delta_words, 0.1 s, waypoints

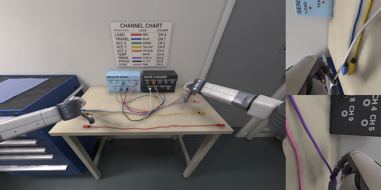R 376 399 627, 65 67 36, -49 0 87, 2, tips 18 34 106, 19 58 108, 7 44 66, -10 41 59, -21 41 53. L -411 395 429, -73 66 18, -16 10 -98, 2, tips 18 -33 106, 19 -58 108, 6 -43 67, -9 -40 59, -21 -40 54. Base. Head 0 34. Camera 438, 0 56 83, 100 0 0

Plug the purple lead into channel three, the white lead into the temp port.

R left 19 up 49 near 9 ccw 11 close 2t500503499i501496498m500501498r500501498l500501498 L right 26 up 32 away 31 tipnear 1 cw 14 tipleft 1 close 2t500494497i501506497m500500498r499499498l500499498 B500500500 E501501
